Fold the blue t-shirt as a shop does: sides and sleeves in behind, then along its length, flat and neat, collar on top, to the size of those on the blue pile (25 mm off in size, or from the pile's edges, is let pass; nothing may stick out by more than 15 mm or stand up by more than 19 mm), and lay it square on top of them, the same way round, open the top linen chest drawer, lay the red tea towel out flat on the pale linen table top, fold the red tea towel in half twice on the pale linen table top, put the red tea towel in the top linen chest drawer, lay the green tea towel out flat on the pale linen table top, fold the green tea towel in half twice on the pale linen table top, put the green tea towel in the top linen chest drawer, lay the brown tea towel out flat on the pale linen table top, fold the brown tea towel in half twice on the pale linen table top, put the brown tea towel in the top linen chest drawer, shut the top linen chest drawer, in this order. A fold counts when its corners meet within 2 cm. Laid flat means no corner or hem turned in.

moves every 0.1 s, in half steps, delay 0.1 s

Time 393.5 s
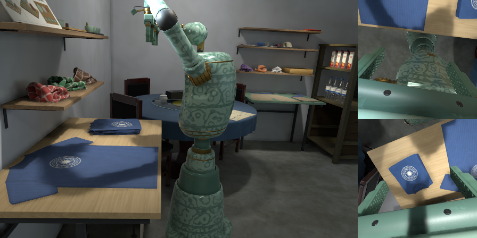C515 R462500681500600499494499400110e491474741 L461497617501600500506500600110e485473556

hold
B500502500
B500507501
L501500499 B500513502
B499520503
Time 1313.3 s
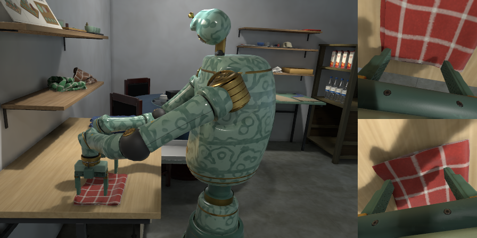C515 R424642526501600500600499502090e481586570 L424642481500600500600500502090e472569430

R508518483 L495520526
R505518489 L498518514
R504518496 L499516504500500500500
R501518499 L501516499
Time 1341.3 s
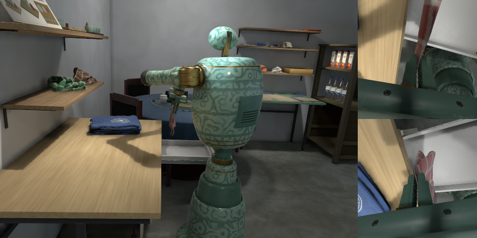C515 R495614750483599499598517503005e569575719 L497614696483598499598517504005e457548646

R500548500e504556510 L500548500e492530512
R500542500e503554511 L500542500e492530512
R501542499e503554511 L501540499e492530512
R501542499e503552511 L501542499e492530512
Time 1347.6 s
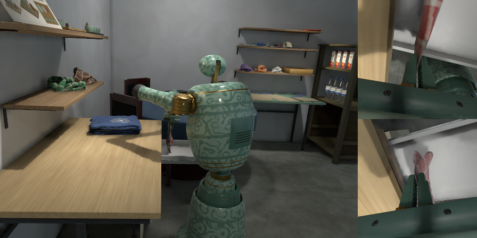C515 R490645749492600500600508504005e563605732 L492645696493600500600507504005e445568650

hold
hold
hold
hold
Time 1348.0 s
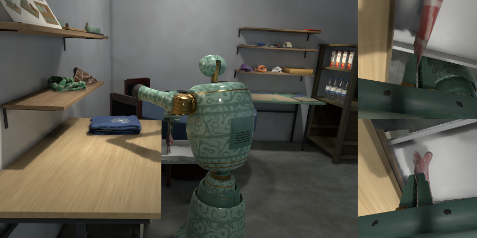C515 R490645749492600500600508504005e563605732 L492645696493600500600507504005e445568650

hold
hold
hold
hold
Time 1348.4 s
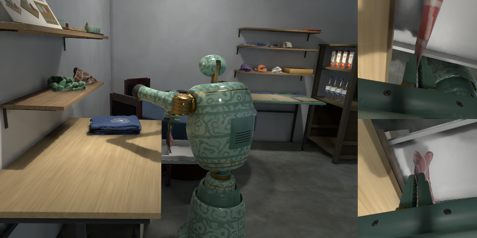C515 R490645749492600500600508504005e563605732 L492645696493600500600507504005e445568650

hold
hold
hold
R487508499500500492500 L489508497500500492500
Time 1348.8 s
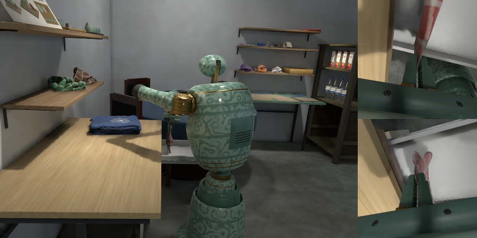C515 R490645749492600500600508504005e563605732 L492645696493600500600507504005e445568650

R476518499501500484500 L476518496501500484500
R476524496502500480500 L474524498502500480500
R487524499502500480500 L487524499502500480500
R496526502501500482500 L500526500501500482500
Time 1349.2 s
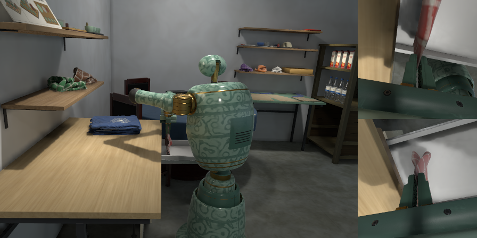C515 R486650749505600500600495504005e551599725 L488650696506600500600494504005e440575643

R503528500502498483500 L506528500501500482500
R517528500502498486500 L516530501501500484500
R531528502501500490500 L530530501501500490500
R544524503 L544522500
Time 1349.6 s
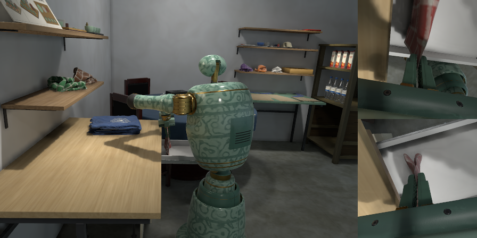C515 R489656749516599501599484504005e548598721 L491656696516599501599484504005e439582641

R550518500499500501500 L551516502501500501500
R555514500500500503500 L554512501500500503500
R557514501499500504500 L555514500499500504500
R552516500499500507500 L550516500500500508500e531514537
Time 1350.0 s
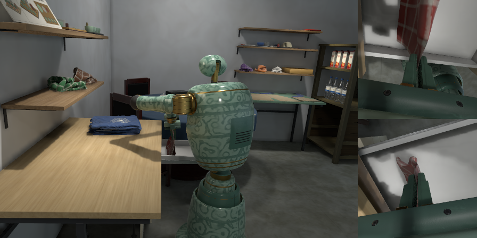C515 R500660750513599501599487504005e562609729 L502660696514599500599486504005e444584648

R547520500499500510500 L547520500502500510500e534514537
R544522500499500510500 L542522502500500511500
R542526502499500510500 L541526500500500511500
R540528502499500510500 L541528500499500510500
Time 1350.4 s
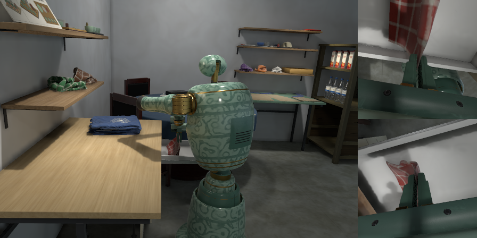C515 R509665750506600501600494504005e576617732 L511665697506600500600494504005e452587657

R538528500499500510500 L538528500500500508500
R524516501 L524516501
hold
hold
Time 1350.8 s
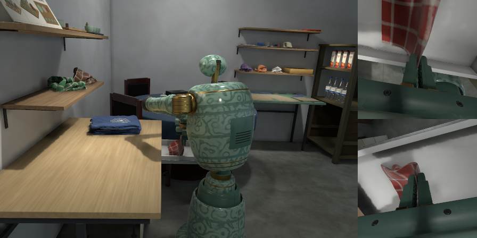C515 R515669751501600500600499504005e583621732 L517669697502600500600498504005e458589661

hold
hold
hold
hold
R504502498 L501500499
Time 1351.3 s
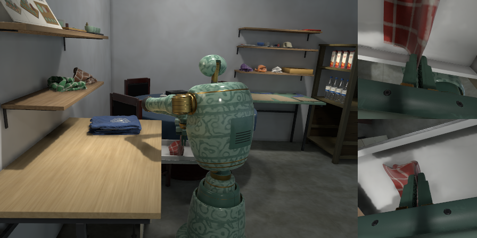C515 R514669750501600500600499504005e583621732 L517669697503600500600497503005e457589661

R517512500500500503500 L517512500499500504500
R533524501499500507500 L533526501500500508500
R540532502499500510500 L541532500500498508500
R540534502500500508500 L541532500500500508500
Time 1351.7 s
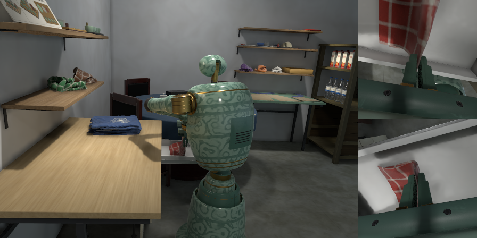C515 R520673751497600500600503504005e591624732 L522673697498600500600502504005e464591665

R538534500500500508500 L538534500500500508500
R538536500500500508500 L541536500500500508500
R540538502500500508500 L540536502500500508500
R540538502500500508500e550522479 L538538500502500510500
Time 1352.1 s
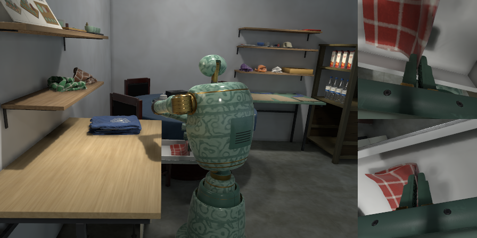C515 R528681751491600500600509504005e602628729 L530681697492600499600508504005e475596670

R537538502502500510500 L538540500502500510500
R535540500502500510500 L538540500500500508500
R535542500500500508500 L538540500500500508500e551550496
R535542500500500508500 L534538502502500507500e545562485
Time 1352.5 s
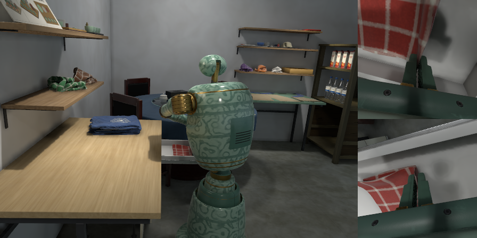C515 R536690751484599500599516504005e612632725 L538690698485599499599515504005e487604671

R523526499500500506500 L520526499502500504500e527542487
Le511518494
R503508500
hold
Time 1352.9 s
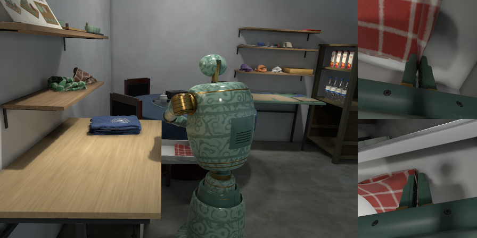C515 R538692751481598500598519504005e615633724 L541692698482598500598518504006e491609670

hold
R504500498499500499510 L503502497499500499510
R508494500500500497517 L506494497497500497515e497508497
R508492500 L508492500e496510496
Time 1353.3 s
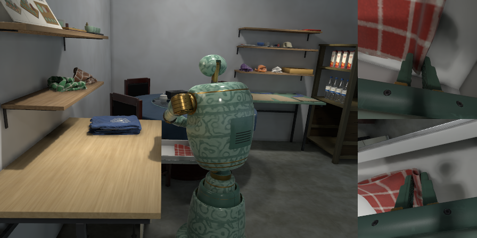C515 R540692751482598499598518503022e616633724 L542692698482598499598518503021e491609670

R508492500500500497509 L510492498500500497510e500504497
R511496500 L511494500501500496500
R511496500500500497509 L513496501501500496509
R513498498501500496500 L511498500500500497500
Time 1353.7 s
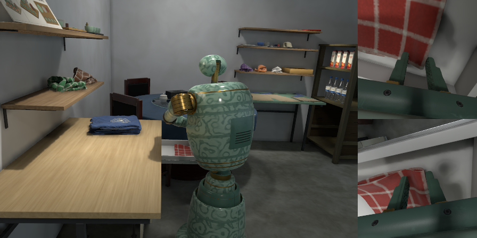C515 R542691751484599500599516503040e617632724 L544691698485599500599515504040e491610670

R510498498 L510498498500500497500
R507496498500500497500 L507496498500500497500
R503496500500500497504 L503496500500500497504
R503496500500500497500 L503496500500500497500
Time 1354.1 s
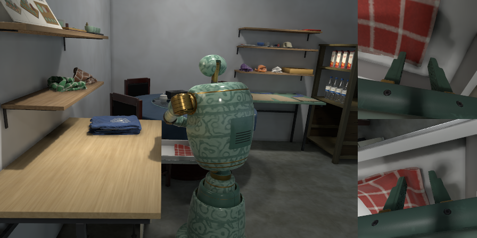C515 R543691752486599500599514504044e618631725 L545690698487599499599513504044e491610670

R501492499 L503492500500500497500
R496478499500500497500 L496478499500500497500
R487462499500500497503 L487462499
R483454498500500497500 L484456499500500497500
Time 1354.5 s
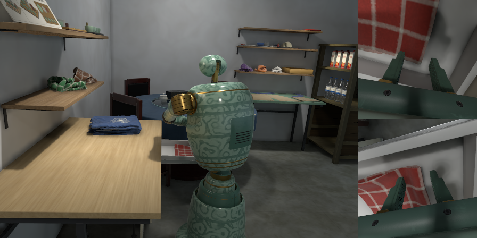C515 R542686752488599500599512503047e617630726 L544686698489599500599511504044e488608670

R486454498498500496500 L484454499500500497503
R486454498 L483454498500500497500
R484454499500498497500 L483454498500500497500
R484454499500498497500 L484454499500500497500
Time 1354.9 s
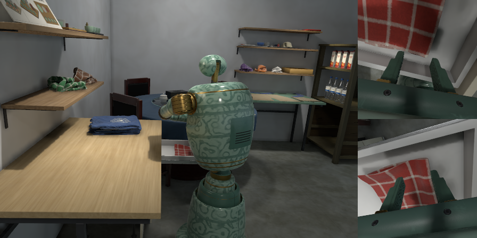C515 R539677751490599500599510504047e613627730 L541676698491600500600509504047e482601671

R484454499500500497503 L486454498500500497503
R486454498500500497500 L484456499
R486456498500500497500 L484458499500500497500
R490472499 L490474499
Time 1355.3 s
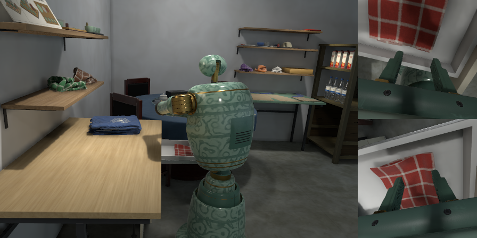C515 R536667751492600500600508504050e610622734 L538667698493600500600507504050e476595671

L499490499
L501498499
R503500500
R499500499 L497500500
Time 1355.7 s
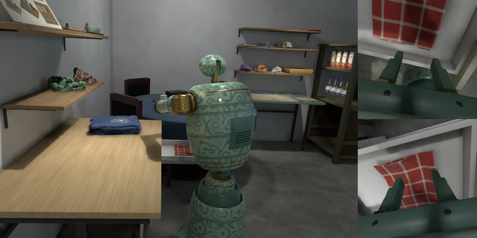C515 R535666751492600500600508504050e609622735 L537665698494600500600506504050e476594671

R484504493500500494500 L482506502500500497500
R467510488501500490500 L465512502500500492500
R456514486500500489500e439506495 L455514501500500489500
R454514484500500489500 L452516501500500489500
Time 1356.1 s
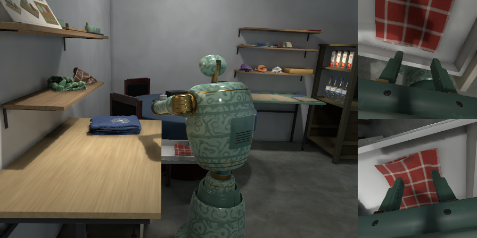C515 R529668749498600500600502504050e601622735 L531667698498600500600502504050e469597666

R457512484501500490500 L455516501500500489500
R459512486501500490500 L456514503501500490500
R457514487501500490500 L455514501501500490500
R459514486501500490500 L455514501503500489500
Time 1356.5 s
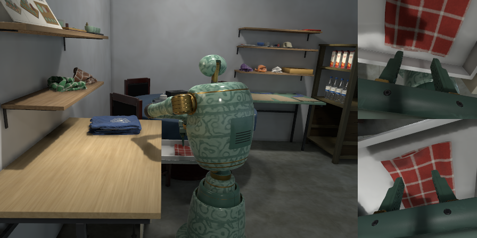C515 R520671746506600500600494504050e588622733 L521671698506600500600494503050e460600659

R457512484501500490500 L455514501501500487500
R457512484501500490500 L455514501500500489500
R457512487501500490500 L456514503501500490500
R460514487501500490500 L459514502501500490500
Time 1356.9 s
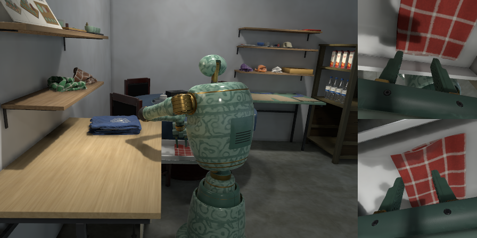C515 R511674743514599500599486504050e574620729 L512674699515599501599485503050e452604650

R476508491 L472508501
R491500497501500499500
R500498500
hold
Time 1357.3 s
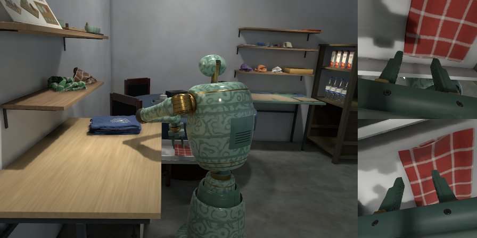C515 R508675743517599501598483504050e569619727 L508675699518598501598482503050e451605647

R497502497500500503494 L499504499500500503493
R486520492500500508500 L484522496500500508500
R473540485500500517493 L472540492499500516494
R467546482499500521500 L464546491499498521500
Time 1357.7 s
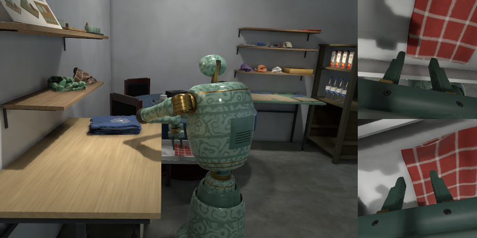C515 R505680741511599501599489504036e569621725 L505680698512599500599488503037e451606647

R470542485499500524494 L469544492499500524493
R477536489499500524500 L477536495501500523500
R484530493501500523500 L483530495499500521500
R491526497500500514500 L490524496500500514500
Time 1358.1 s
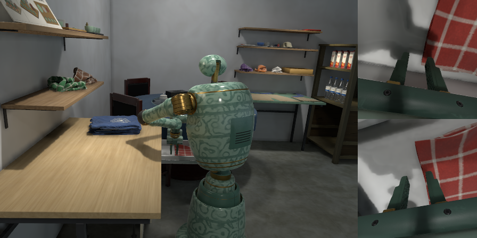C515 R500688738495600500600505504030e573626723 L500688697496600500600504504030e454608649

R496520499 L497520500
R499518499 L500516500
R501516499 L500514500
R501510499 L501510499
